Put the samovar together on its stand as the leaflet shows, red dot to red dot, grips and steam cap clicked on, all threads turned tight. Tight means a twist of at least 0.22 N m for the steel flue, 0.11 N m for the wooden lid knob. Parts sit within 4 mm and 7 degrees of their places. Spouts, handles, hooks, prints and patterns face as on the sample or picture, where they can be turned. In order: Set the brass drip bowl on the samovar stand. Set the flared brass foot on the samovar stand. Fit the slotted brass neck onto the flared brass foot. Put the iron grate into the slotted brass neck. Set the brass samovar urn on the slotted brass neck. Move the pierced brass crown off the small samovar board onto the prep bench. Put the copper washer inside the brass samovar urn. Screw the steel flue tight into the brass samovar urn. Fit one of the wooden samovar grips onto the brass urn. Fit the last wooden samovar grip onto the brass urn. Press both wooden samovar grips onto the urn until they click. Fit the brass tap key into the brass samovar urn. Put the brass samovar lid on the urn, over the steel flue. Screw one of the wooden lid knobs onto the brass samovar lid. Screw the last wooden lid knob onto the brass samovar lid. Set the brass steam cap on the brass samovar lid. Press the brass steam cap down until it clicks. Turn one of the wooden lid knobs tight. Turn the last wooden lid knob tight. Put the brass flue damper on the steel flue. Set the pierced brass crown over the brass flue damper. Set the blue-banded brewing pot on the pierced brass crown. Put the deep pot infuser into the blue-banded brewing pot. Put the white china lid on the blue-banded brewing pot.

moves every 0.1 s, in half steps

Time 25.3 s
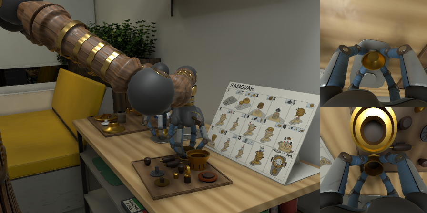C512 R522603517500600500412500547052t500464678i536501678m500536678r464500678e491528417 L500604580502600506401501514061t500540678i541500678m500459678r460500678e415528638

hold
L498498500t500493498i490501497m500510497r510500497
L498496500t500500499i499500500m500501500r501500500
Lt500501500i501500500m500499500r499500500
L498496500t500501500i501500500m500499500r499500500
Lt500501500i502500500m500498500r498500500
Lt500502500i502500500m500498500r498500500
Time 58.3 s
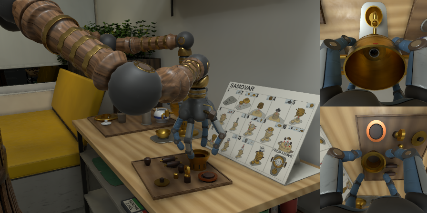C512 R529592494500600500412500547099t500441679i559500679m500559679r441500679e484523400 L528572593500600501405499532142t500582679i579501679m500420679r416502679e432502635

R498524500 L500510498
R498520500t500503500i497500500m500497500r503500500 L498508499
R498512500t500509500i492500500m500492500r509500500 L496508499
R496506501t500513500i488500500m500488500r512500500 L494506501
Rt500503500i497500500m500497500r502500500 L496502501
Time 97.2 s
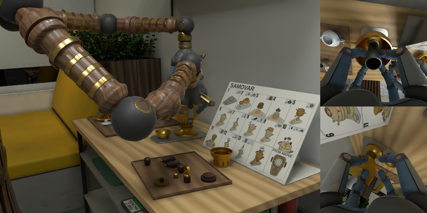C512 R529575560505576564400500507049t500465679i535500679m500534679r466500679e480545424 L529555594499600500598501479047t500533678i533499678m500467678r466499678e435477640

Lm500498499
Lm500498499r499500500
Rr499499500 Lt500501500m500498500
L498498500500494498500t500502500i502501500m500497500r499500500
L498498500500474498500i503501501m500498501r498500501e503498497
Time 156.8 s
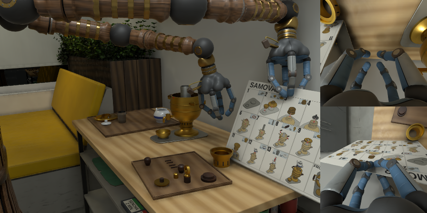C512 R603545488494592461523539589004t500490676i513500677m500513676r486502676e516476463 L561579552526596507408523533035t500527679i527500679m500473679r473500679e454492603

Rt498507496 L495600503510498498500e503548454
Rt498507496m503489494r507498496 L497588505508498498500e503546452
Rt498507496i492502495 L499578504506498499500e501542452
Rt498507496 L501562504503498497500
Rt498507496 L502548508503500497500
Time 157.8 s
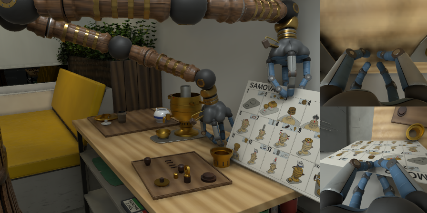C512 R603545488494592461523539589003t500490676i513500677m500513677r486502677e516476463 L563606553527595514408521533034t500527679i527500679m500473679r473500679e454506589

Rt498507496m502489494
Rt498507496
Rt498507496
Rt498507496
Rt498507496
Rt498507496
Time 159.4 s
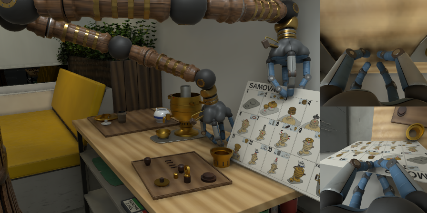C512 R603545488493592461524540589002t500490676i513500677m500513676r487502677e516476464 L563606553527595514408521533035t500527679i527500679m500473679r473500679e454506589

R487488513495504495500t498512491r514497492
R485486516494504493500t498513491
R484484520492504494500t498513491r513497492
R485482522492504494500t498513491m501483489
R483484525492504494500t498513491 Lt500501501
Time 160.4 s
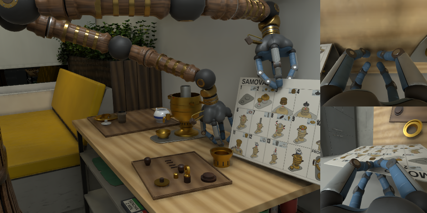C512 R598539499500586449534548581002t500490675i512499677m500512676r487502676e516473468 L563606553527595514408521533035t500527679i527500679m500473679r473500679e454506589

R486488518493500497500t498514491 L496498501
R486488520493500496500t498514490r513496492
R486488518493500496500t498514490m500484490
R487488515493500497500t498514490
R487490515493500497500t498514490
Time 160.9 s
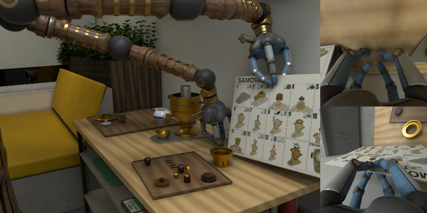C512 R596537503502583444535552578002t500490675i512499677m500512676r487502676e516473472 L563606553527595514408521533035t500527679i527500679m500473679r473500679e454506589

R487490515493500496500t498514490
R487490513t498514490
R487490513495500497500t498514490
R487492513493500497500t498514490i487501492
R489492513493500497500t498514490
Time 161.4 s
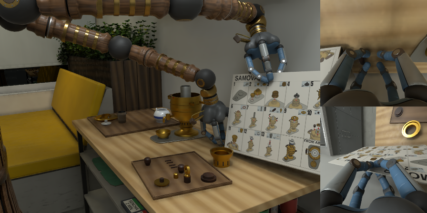C512 R594535507504580440537555575002t500490675i512499676m500512676r487502677e515473476 L563606553527595514408521533035t500527679i527500679m500473679r473500679e454506589

R491492512495500497500t498514490
R490494511495500497500t498514490
R493496504498500499500t498514490r513495492
Rt498514490
Rt498514490m501485491
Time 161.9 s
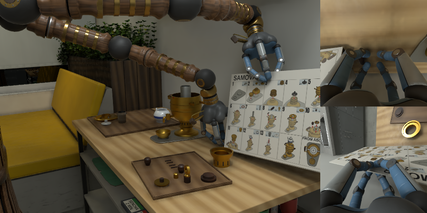C512 R593535508505578438538556574001t500490675i512499676m499512676r487502677e515473477 L563606553527595514408521533035t500527679i527500679m500473679r473500679e454506589

Rt498514490
Rt498514490
Rt498514491
Rt498514491r514495492
Rt498514490
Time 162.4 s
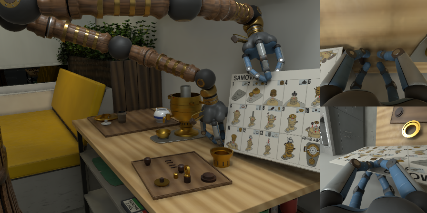C512 R593535508505578438537556574002t500490675i512499676m500512676r487502677e515473478 L563606553527595514408521533035t500527679i527500679m500473679r473500679e454506589

Rt498514490 Lt500501500
R494494501t498514490
R492494502t498514490
Rt498514490
R494496501t498514490
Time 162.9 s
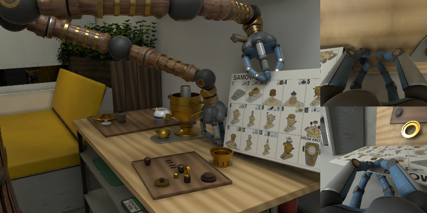C512 R593534509505578438537556574001t500491675i512499676m499512676r487502677e515473477 L563606553527595514408521533035t500527679i527500679m500473679r473500679e454506589

Rt498514490r514494491
Rt498514490
R496496499t498514490 Lt500501501
R498498490t498514490
R500500482500502500500t498514490m500486491
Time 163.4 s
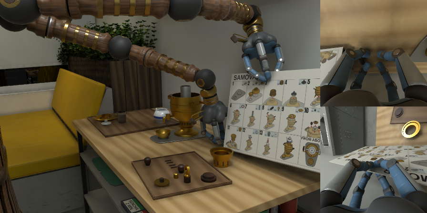C512 R593534508505578438537556574001t500490675i512499676m500512676r487502677e515473477 L563606553527595514408521533035t500527679i527500679m500473679r473500679e454506589

R502500473502502501500t498514490
R502502465503502503500t498514490
R502504458503502503500t498514491i488501493e500502482
R502506456503504503500t498514491m501486492e500502484
R504508456505504503500t498514491e500506482
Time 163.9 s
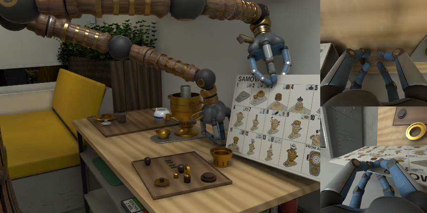C512 R594536498502580440538555575002t500490675i512499676m499512676r487502677e516473468 L563606553527595514408521533035t500527679i527500679m500473679r473500679e454505589

R504510456505502503500t498514490e502510481 L495496503
R502510458503502503500t498514490 L495484505
R500514465502502501500t498514490 L494468508t500499500
R500510473502502501500t498514490 L492444508498500499500
R498508482t498514490 L492430508494500499500t500496499i497500500m500502500r503500500e502468534
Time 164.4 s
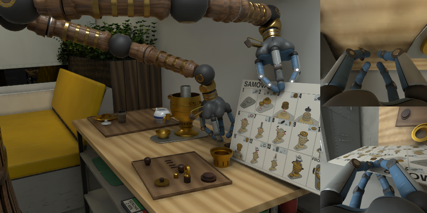C512 R596541487498583444538553576002t500491675i512499676m499512676r487502677e516475460 L562599555528595513408522533035t500527679i527500679m500473679r473500679e454503594

R498504490t498514490i482501488m501487492r513493492 L494414508492500500500t500494500i494500500m500508500r508500500
R497504495t498514490 L496402507490500500500m500510500r507500500
R495504497t498514490 L495398505488500501500t500495500i494500500m500505500r505500500
Rt498514491i483502489 L495398505486500501500t500495500i494500500m500505500r505500500e499458529
R496500501t498514491 L489400513486502501500t500495498i493500497m500506497r507500497e494458536
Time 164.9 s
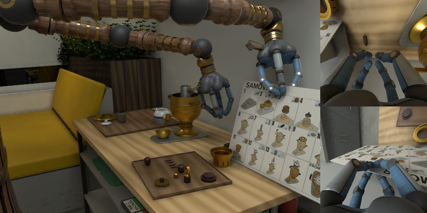C512 R596543485498583444538553576001t500491675i512499676m499512676r487502677e516476458 L561574556528596504408526531019t500519679i520500680m500481679r481500679e452491607

Rt498514491 L481402525486502501500t500498500i497500500m500502500r502500500e486466546
Rt498514490m501488493 L470412540484500502500t500499500i499500500e475476559
Rt498514490 L459422553484500502500r499500501e465482570
Rt498514490i482502488r512492493 L452436565484500502500e454492577
Rt498514490 L445450573484500502500e445504579
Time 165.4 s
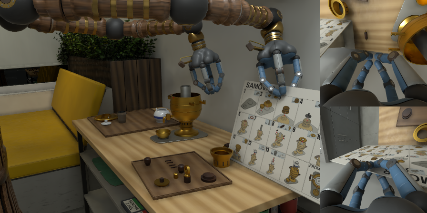C512 R597543485498583444538553576001t500491675i512499676m499512676r487502677e516477459 L554553565528596492408529528014t500517679i517500679m500483679r483500679e443484628

Rt498514490m502488493 L442462575482502502500e440512576
Rt498514490 L438470578482502502500e437512572
Rt498514491 L439476580484500502500
Rt498514491 L437478581484500502500
Rt498514491 L437480581484502502500e429524556
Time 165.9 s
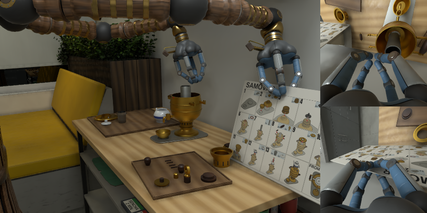C512 R596543485498583444538553576001t500491675i512499676m499512676r487502677e516477459 L537543588527593476408533523014t500517679i517500679m500483679r483500679e423487650

Rt498514490 L437482583484502502500e428518552
Rt498514490m502489494 L437488583484500502500e430526543
Rt498514490i481503487 L437498581486500501500e431530537
Rt498514490m503489494r512491493 L440514576486500501500e435532530
Rt498514490 L445530571488500503500
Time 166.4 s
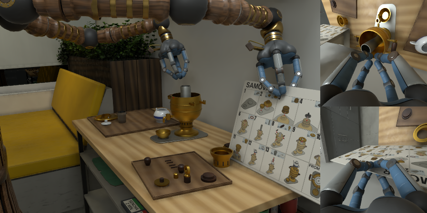C512 R596543485498583444538553576001t500491675i512500676m499512676r487502677e516477459 L520542610527589463408535519014t500517679i517500679m500483679r483500679e401494663

Rt498514490 L459546553490502502500
Rt498514490 L473558533492502500500
Rt498514491 L483556516496500501500
Rt498514491 L492546508498500500500e499522494
Rt498514491 L497534503
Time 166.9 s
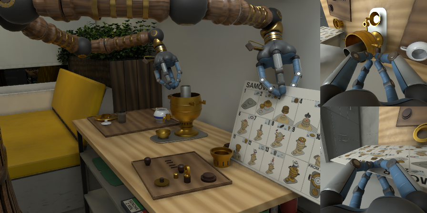C512 R596543486498583444538553576002t500491675i512500676m499512676r486502677e516477459 L514555619525587457408536517014t500517679i517500679m500483679r483500679e392505664

Rt498514490 L496524501
Rt498514490
Rt498514490i480503486 L498500499
Rt498514490m504489494 L498498499
R496496499t498514490
Rt498514490
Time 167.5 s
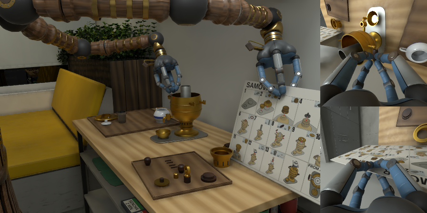C512 R596543485498583444538553576001t500491675i512500676m499512676r486502677e516477459 L514559619525587457408536517014t500517679i517500679m500483679r483500679e392507664

Rt498514490
Rt498514490
Rt498514490
Rt498514490
Rt498514490
Rt498514491
Rt498514491 L500498498
Rt498514491i479503486
Rt498514490m505490494 L498498499
Rt498514490i479503485
Rt498514490
R496498499500502500500t499507496i489501494m502495498r506496497
Rt500500501i500500501m500499500r500499500
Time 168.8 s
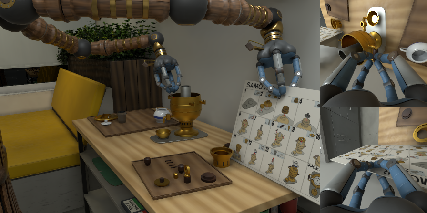C512 R596543485497583444538553576002t500491675i512500676m499512676r486502677e516477459 L514559619525587457408536517014t500517679i517500679m500483679r483500679e392507664

R496498501500500500500t500499500i501500500m500501500r499500500
Rt500499499i501500499m500501499r499500499
Rt500498499i501500499m501502500r498499500
Rt500498499i502500499m501502499r498499499
Rt500497500m501503500r497499500
Rr497499500
hold
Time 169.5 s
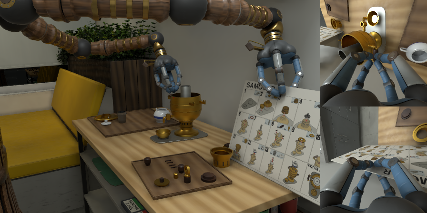C512 R596543486497583444538553576012t500486676i516499676m499517676r481502677e516477459 L514559619525587457408536517014t500517679i517500679m500483679r483500679e392507664

Rr498499500
hold
R500498498501500498500
R502498500503500497500r500499500
R502500501503500497500r501499500
R505502503505500497500
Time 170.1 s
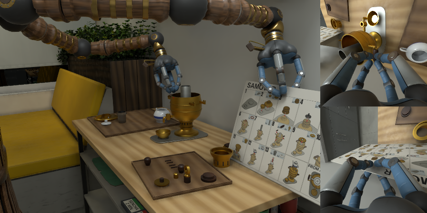C512 R597543486498584445539551577013t500485676i516499676m499518676r480502677e516477458 L514559619525587457408536517014t500517679i517500679m500483679r483500679e392507664

R510502506507500494500
R514504507511500493500m500499500r502499500
R516506508512500491500
R518508508512500491500
R518508508512500491500r502500499e500500508
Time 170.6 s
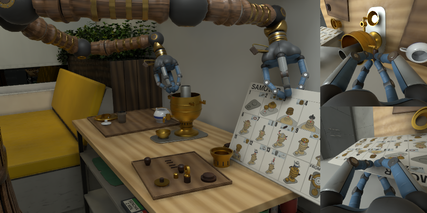C512 R603546489504589454542540581012t500485676i516499676m500517676r481502678e516478457 L514559619525587457408536517014t500517679i517500679m500483679r483500679e392507664

R518508508512502491500
R516506507512502491500
R514506505510500491500i500501500
R511506504508500492500
R507504504507500494500t500492501i508502501m500507501r495497499
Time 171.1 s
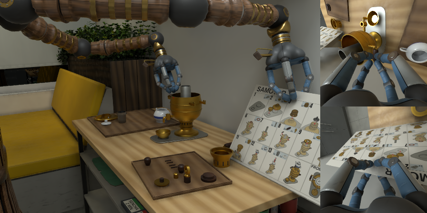C512 R608549491511592463546529584012t500485676i517498676m500517676r480504678e516478454 L514559619525587457408536517014t500517679i517500679m500483679r483500679e392506664

R505502503507500496500t500484502i517503502m500514502r487495500
R502500501t500480502i526503502m500519502r479495500
R498500500501500498500t500482502i522501502m500518502r476496500
R498490500i511499501r480497500
R500474500i502499501r486498500
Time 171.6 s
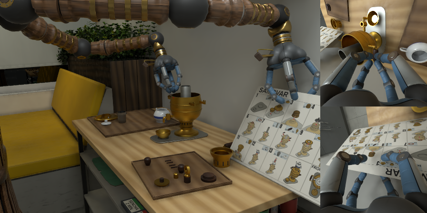C512 R610548492512593465546526585059t500460679i543500679m500539679r452498677e516479453 L514559619525587457408536517014t500517679i517500679m500483679r483500679e392506664

R501454504r499501501
R500438510i498500500r507502501
R488438526502500501500t500505500i495500500m500494500r503502501
R463454552505498503500i495500500r506501501e502476524
R445472571505496503500t500505500i495500500m500494500r509501501
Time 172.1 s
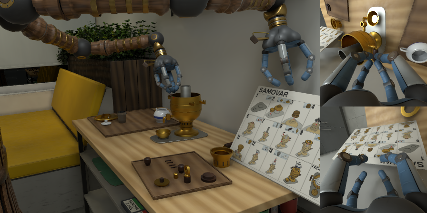C512 R605534500512594467545524586052t500464679i538500679m500535679r456500679e516472455 L514559619525587457408536517014t500517679i517500679m500483679r483500679e392506664

R436490575507496504500t500504500i495500500r512500500
R434500575510498506500i496500499m500495499r502500499
R434508575510498506500t500508497i488500496m500488495r507500496
R432512576510496506500t500501500i499500500m500499500r501500500e499514523
R432514576510494506500t500504498i494500497m500494497r509500497
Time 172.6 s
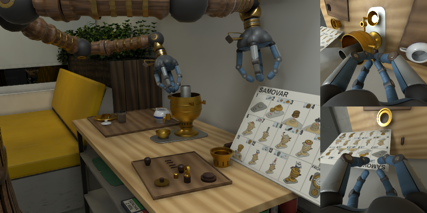C512 R588536522509597475541519589038t500470678i530500677m500528677r466500678e516475457 L514559619525587457408536517014t500517679i517500679m500483679r483500679e392506664

R433518573510494506500t500497502i504500502m500506502r502500502
R437532571510496506500
R443546565512496505500r498500502
R449562555512494505500e494544518
R459574543512494505500t500499500e493548516
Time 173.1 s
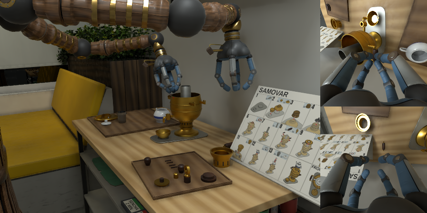C512 R572549541506599485535512593045t500468679i532500679m500532679r467500679e516484461 L514559619525587457408536517014t500517679i517500679m500483679r483500679e392506664

R469586532512496505500e491554512
R480594519512496505500e489558507
R489598507511496504500e488558503
R496598501511496504500e486556501
R498596499509496502500e484554504
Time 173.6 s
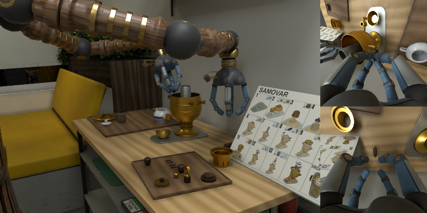C512 R569576546502600494531505595046t500467679i532500679m500532679r467500679e513499460 L514559619525587457408536517014t500517679i517500679m500483679r483500679e392506664

R497592497509496502500e485552506
R499582496509496502500e485546508
R499570496e486536510
R497558497504498499500e489530513
R498542499e491522512
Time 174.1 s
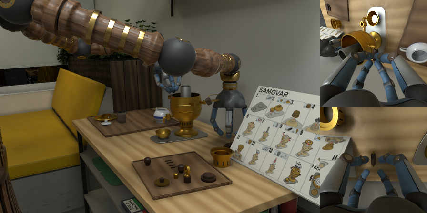C512 R569596545500600499529501596046t500467679i532500679m500532679r467500679e509511460 L514559619525587457408536517014t500517679i517500679m500483679r483500679e392506664

R500530498502500500500e493514514
R500518498
R498506499
hold
hold
hold
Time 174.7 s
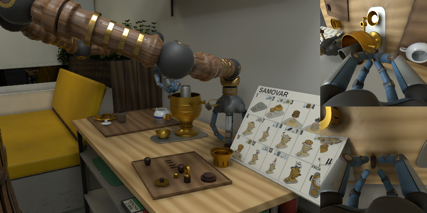C512 R569600545500600500529500596046t500467679i532500679m500532679r467500679e508513461 L514559619525587457408536517014t500517679i517500679m500483679r483500679e392506664

hold
hold
hold
R501498498
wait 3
R500512498
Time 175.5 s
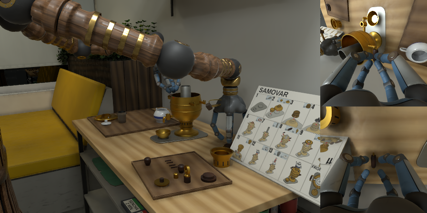C512 R569600545500600500529500596046t500467679i532500679m500532679r467500679e508513461 L514559619525587457408536517014t500517679i517500679m500483679r483500679e392506664

R501526498
R500530498
R500526498t500503500i497500500m500498500r503500500
R498516499t500505500i495500500m500492500r508500500
R498506499t500505500i495500500m500490500r505500500
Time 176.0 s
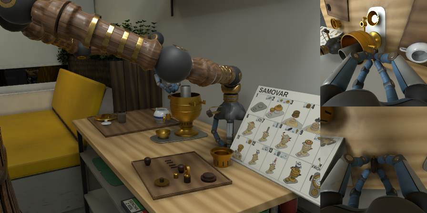C512 R570607545500600500529500596041t500470679i530500679m500530679r470500679e506516464 L514559619525587457408536517014t500517679i517500679m500483679r483500679e392506664

Rt500505500i495500500m500495500r505500500
Rt500505500i495500500m500496500r505500500
R500502498t500502498i497500498m500497498r504500498
R500504498t500504497i493500496m500491496r508500496
R497506497t500507495i488500493m500487493r512500493
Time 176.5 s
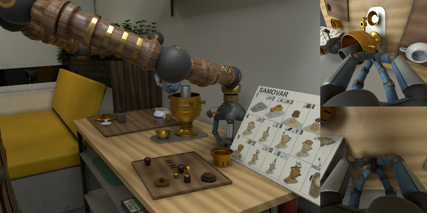C512 R570608545500600500529500596029t500474678i525501678m500523678r476499678e506516464 L514559619526587457408536517014t500517679i517500679m500483679r483500679e392506664

hold
Ri491498496m498490495r509502495
Rt500506498i492496497r508504497
Rm497491496
Ri492495497
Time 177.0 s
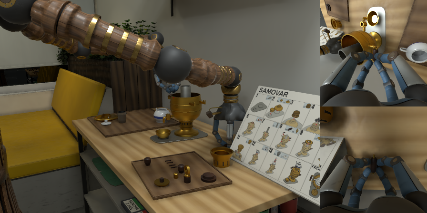C512 R570608545500600500529500596026t500476677i523502677m502521677r478498677e506516464 L514559619525587457408536517014t500517679i517500679m500483679r483500679e392506664

R498498500
R498486500i492494496m496491495r508505495
R496470499502498501500
R496450499507498503500
R492434502510500506500e510476483
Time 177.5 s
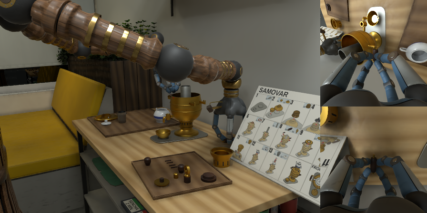C512 R569600546499600503528497596026t500476678i523501677m502521677r478498677e507515461 L514559619525587457408536517014t500517679i517500679m500483679r483500679e392506664

R485420508514500509500e512474481
R479412515519498512500i492494496m495491496r508506497e508480480
R471412523522498513500e505488485
R464418531522498515500e502494489
R455424537524498515500i492493496m494491496r508506496e501500494
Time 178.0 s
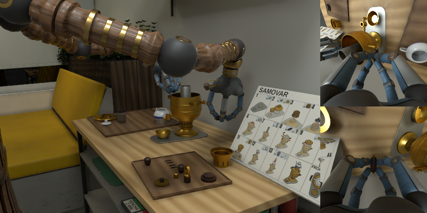C512 R561577553488597522528482594026t500476678i523501677m501521677r477498677e509510453 L514559619525587457408536517014t500517679i517500679m500483679r483500679e392506664

R450430543524498515500e497506497
R447436545522498513500e497510503
R445444546522498513500e496514507
R449454545519498512500i492492496m494491495r508507496e496512511
R454466540514500509500e497510513
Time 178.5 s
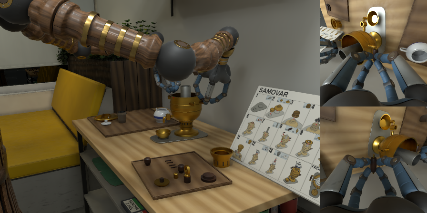C512 R548562566478589539529468590026t500476678i523501677m501521677r477499677e508513451 L514559619525587457408536517014t500517679i517500679m500483679r483500679e392506664

R461482534510500506500
R467496526507498504500
R479510515
R489514507502500501500t501507496m493491495
R496510501
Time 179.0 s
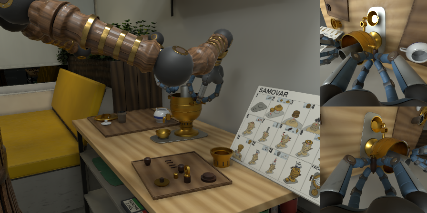C512 R542563572475587543530465589026t500476678i523501677m501521677r477499677e506517452 L514559619525587457408536517014t500517679i517500679m500483679r483500679e392506664

hold
Rt501507497i493492496m492491495r508508495
hold
hold
R500500502500498500500
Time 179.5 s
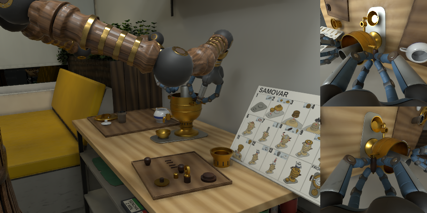C512 R542563572475587543530465589026t500476678i523501677m501521677r477499677e506517452 L514559619525587457408536517014t500517679i517500679m500483679r483500679e392506664

R505504505
R505506503500498500500
R502508501
R500510500
R498510499
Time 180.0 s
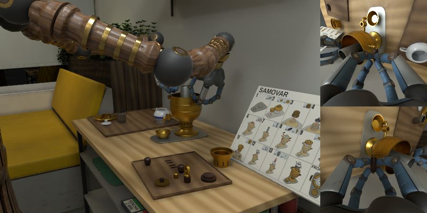C512 R543566573474587543529465589026t500476678i523501677m501521677r477499677e506517454 L514559619525587457408536517014t500517679i517500679m500483679r483500679e392506664

hold
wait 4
R500498498t500504498i496496498m496495497r504504498
Rt500499500i499500500m500499500r501500500
R500498498i501500500m500501500r499500500
Rt500498500i502499500m500502500r498501500
